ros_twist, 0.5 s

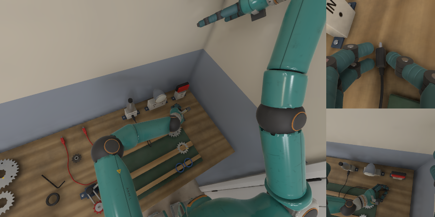R 646 -156 528, 60 29 -74, 36 -93 -8, 126, tips 0 -75 146, 12 74 147, -12 74 147. L 596 -144 21, 50 -56 -66, -86 -32 -39, 15, tips 0 16 145, 12 -17 147, -12 -15 147. Camera 258 215 771, 43 -31 -85, -35 -92 16

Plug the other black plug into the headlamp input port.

right_twist: {linear: {x: 0.000, y: 0.000, z: 0.000}, angular: {x: 0.00, y: 0.00, z: 0.00}}
right_gripper: {position: 0.126}
right_thumb: {thumb_x: 0.000, thumb_y: 0.000, thumb_z: 0.000}
right_index: {index_x: 0.000, index_y: 0.000, index_z: 0.000}
right_middle: {middle_x: 0.000, middle_y: 0.000, middle_z: 0.000}
left_twist: {linear: {x: 0.000, y: 0.001, z: -0.004}, angular: {x: 0.00, y: 0.00, z: 0.00}}
left_gripper: {position: 0.000}
left_thumb: {thumb_x: 0.000, thumb_y: -0.028, thumb_z: -0.012}
left_index: {index_x: 0.000, index_y: 0.022, index_z: -0.009}
left_middle: {middle_x: 0.000, middle_y: 0.024, middle_z: -0.010}
